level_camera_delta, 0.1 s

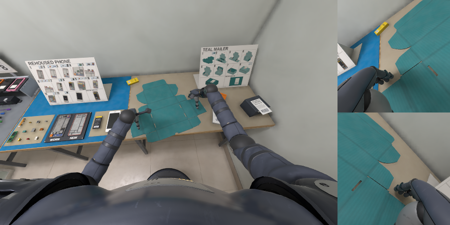R 180 656 517, 2 100 -5, -36 5 93, 96, tips 15 -12 123, 21 106 124, 4 106 125, -13 107 122, -28 104 102. L -212 657 361, 2 100 -5, 37 -5 -93, 96, tips 15 12 123, 21 -106 124, 4 -106 125, -13 -107 122, -28 -104 102. Base. Head 1 57. Camera 1509, 0 84 54, 100 0 0

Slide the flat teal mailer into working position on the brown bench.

R498512505t500500500i500500500r500500500 L498511504 E499500
